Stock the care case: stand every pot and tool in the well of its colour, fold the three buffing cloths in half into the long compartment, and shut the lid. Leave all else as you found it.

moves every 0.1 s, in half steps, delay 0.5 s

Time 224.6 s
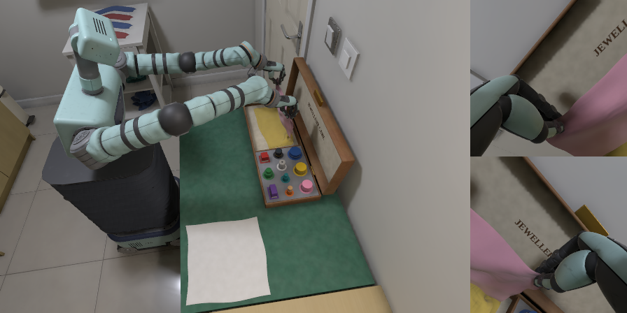C553 R539680427522598503597478512000t512531605i518541605m504541606e449627376 L535680477529596504405529488000t512473604i517463604m504461605e437669505

R488508498 L484506497
R490504498 L486506497500500498500
R490502500 L490502500
L494498501500500500500
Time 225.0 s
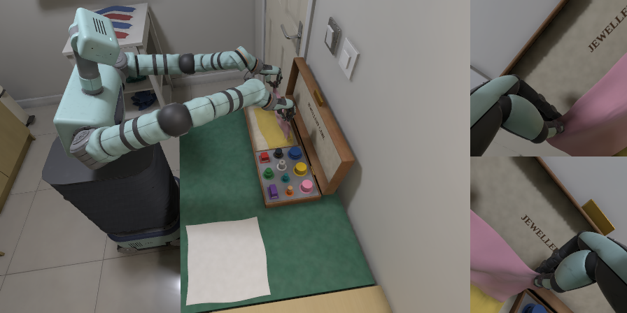C553 R537682427521598503597479512000t512531605i518541605m504541606e449626375 L532683476531595504406531489000t512473604i517463604m504461605e436671508

R496498499 L496498499
hold
hold
hold
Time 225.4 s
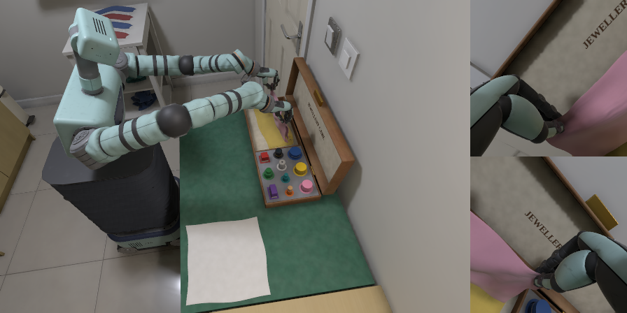C553 R535684426521598503597479512000t512531605i518541605m504541606e449626374 L530685476531595504406532489000t512473604i517463604m504461605e434675510

hold
hold
hold
hold
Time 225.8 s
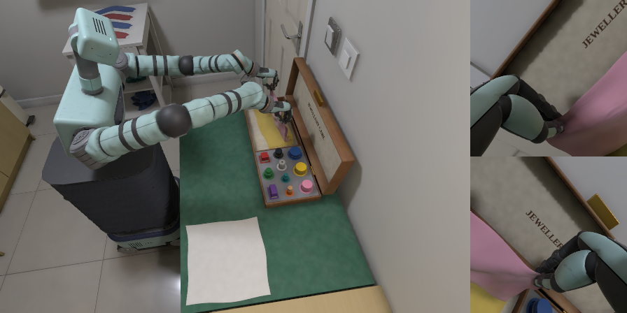C553 R535685426521598503597479512000t512531605i518541605m504541606e449626374 L529685476531595504406531488000t512473604i517463604m504461605e434675510

L502494500
R498498500 L508492502
R500500500 L512490500
R500500500 L516490501
